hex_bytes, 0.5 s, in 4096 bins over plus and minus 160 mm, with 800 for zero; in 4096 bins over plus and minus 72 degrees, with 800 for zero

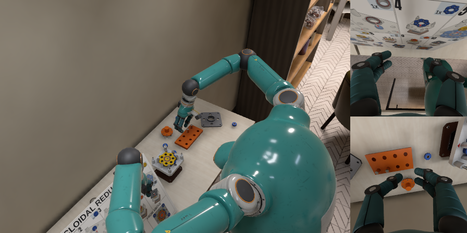R 16 962 947, -13 99 -1, -64 -9 -76, 24, tips 0 -21 146, 12 20 147, -12 20 147. L -139 863 490, 1 100 -1, 58 0 82, 73, tips 0 46 146, 12 -44 147, -12 -45 147. Base. Camera 1082, -2 69 73, 100 2 0

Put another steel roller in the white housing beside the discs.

7105488D08887B0B9DCF48008008008008008008008008008008008008008008006BB800800800800800800800800800800800800
